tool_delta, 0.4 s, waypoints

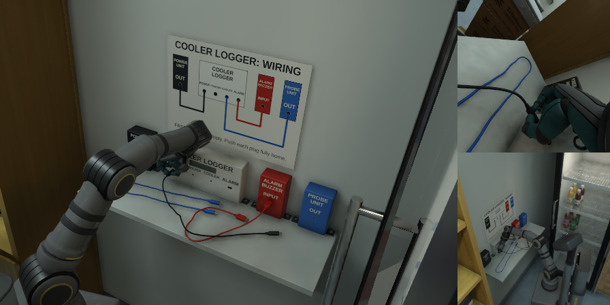R -131 702 1042, 10 97 23, -92 0 40, 2, tips 15 28 91, 15 47 92, 6 38 53. Base. Camera 746, 4 51 86, 100 -7 0

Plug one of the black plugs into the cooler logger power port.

R494500501500501499498t501505498i501495497m500500500 B500500500
